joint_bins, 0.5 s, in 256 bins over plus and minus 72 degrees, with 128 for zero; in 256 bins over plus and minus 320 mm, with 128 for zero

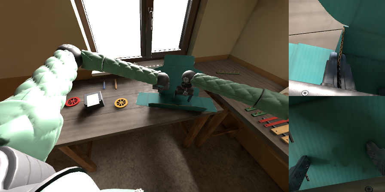R joints 77 33 -90 95 78 -84 51, 796 -77 15, 0 0 -100, -21 98 0, 100. L joints 92 36 -109 111 48 -73 -84, 808 103 68, 56 9 -82, 16 -99 0, 3. Torso joints 589. Base. Head 17 42. Camera 141 25 604, 71 22 -67, 29 -96 0

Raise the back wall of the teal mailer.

128 128 128 128 128 128 128 232 124 127 120 137 91 119 147 1 128 128 128 128 128 128
